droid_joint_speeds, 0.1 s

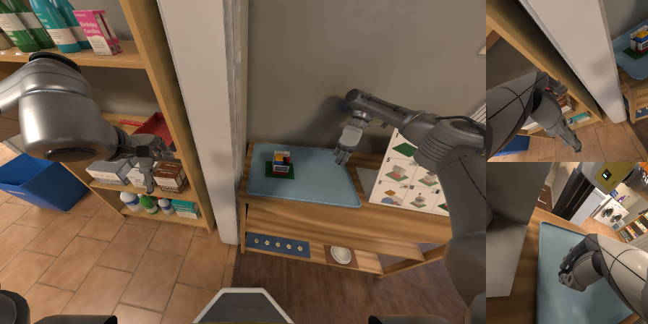R joints 71 54 -70 51 119 -107 -127, 645 -434 59, 0 0 -100, -77 64 0, 7, tips 16 38 134, 25 62 135, 6 59 135, -11 45 61. L joints 58 75 -29 141 -107 98 -108, 432 224 230, 0 0 -100, -100 0 0, 104, tips 9 10 133, 25 -112 135, 6 -113 135, -11 -113 131. Torso joints 623. Base. Camera 137 -1 563, 70 0 -71, 0 -100 0

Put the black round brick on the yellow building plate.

[0.14, 0.12, 0.00, 0.69, 0.24, 0.27, 0.74, 1.00, -0.001, 0.025, -0.009, 0.000, 0.000, 0.000, 0.000, 0.000, 0.000, 0.000, 0.000, 0.000, 0.01, -0.01, 0.00, -0.01, 0.00, 0.01, 0.00, 0.00, 0.000, 0.000, 0.000, 0.000, 0.000, 0.000, 0.000, 0.000, 0.000, 0.000, 0.000, 0.000, -0.003, 0.000, 0.000, 0.00]
